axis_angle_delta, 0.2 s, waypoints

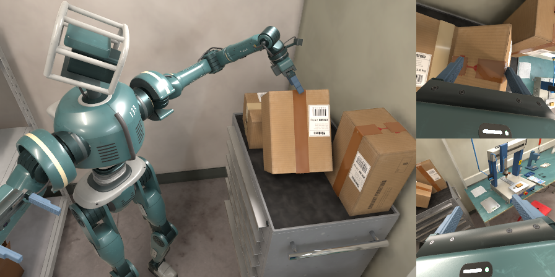R 291 -360 355, 88 34 -34, 37 -93 3, 110. L 437 570 317, 55 19 -81, 62 -74 24, 92. Camera 813 -432 938, -47 59 -65, 79 62 -1

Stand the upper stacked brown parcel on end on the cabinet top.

right position: 0.1 0.2 0.0; rotation: -0.80 0.59 0.04 0.1
left position: 0.5 -0.1 -0.9; rotation: 0.49 0.85 0.18 2.7; gripper: 9.2
